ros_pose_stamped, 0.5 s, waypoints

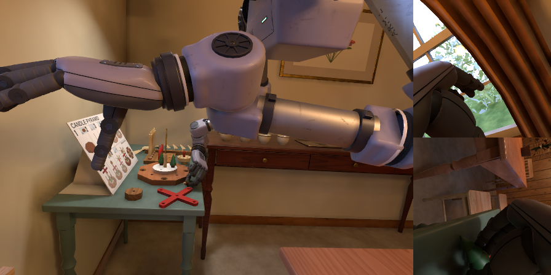R 226 -309 19, 51 32 -80, -53 85 0, 25, tips 15 24 124, 22 63 125, 5 65 126, -11 40 66, -27 38 59. L 388 333 342, 61 -1 -79, -77 -26 -58, 96, tips 15 12 123, 26 -105 124, 5 -106 125, -16 -106 122, -40 -102 103. Base. Camera 225 601 406, -6 -98 -20, -100 4 7
right_pose: {position: {x: 0.2258, y: -0.3092, z: 0.0195}, orientation: {x: -0.264, y: 0.911, z: 0.088, w: 0.305}}
right_gripper: {position: 0.0250}
right_thumb: {thumb_x: 0.0151, thumb_y: 0.0238, thumb_z: 0.1243}
right_index: {index_x: 0.0218, index_y: 0.0627, index_z: 0.1253}
right_middle: {middle_x: 0.0050, middle_y: 0.0649, middle_z: 0.1255}
right_ring: {ring_x: -0.0113, ring_y: 0.0402, ring_z: 0.0657}
right_little: {little_x: -0.0271, little_y: 0.0377, little_z: 0.0594}
left_pose: {position: {x: 0.3883, y: 0.3334, z: 0.3418}, orientation: {x: -0.751, y: 0.578, z: -0.259, w: 0.191}}
left_gripper: {position: 0.0960}
left_thumb: {thumb_x: 0.0150, thumb_y: 0.0120, thumb_z: 0.1231}
left_index: {index_x: 0.0259, index_y: -0.1054, index_z: 0.1244}
left_middle: {middle_x: 0.0050, middle_y: -0.1062, middle_z: 0.1253}
left_ring: {ring_x: -0.0161, ring_y: -0.1063, ring_z: 0.1217}
left_little: {little_x: -0.0397, little_y: -0.1020, little_z: 0.1032}
base: {forward: 0.0000, left: 0.0000, turn_left: 0.000}

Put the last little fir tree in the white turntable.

right_pose: {position: {x: 0.2424, y: -0.2930, z: 0.0375}, orientation: {x: -0.263, y: 0.911, z: 0.088, w: 0.306}}
right_gripper: {position: 0.0090}
right_thumb: {thumb_x: 0.0161, thumb_y: 0.0348, thumb_z: 0.1223}
right_index: {index_x: 0.0218, index_y: 0.0582, index_z: 0.1244}
right_middle: {middle_x: 0.0050, middle_y: 0.0593, middle_z: 0.1233}
right_ring: {ring_x: -0.0114, ring_y: 0.0402, ring_z: 0.0604}
right_little: {little_x: -0.0271, little_y: 0.0378, little_z: 0.0551}
left_pose: {position: {x: 0.3883, y: 0.3334, z: 0.3419}, orientation: {x: -0.750, y: 0.578, z: -0.259, w: 0.191}}
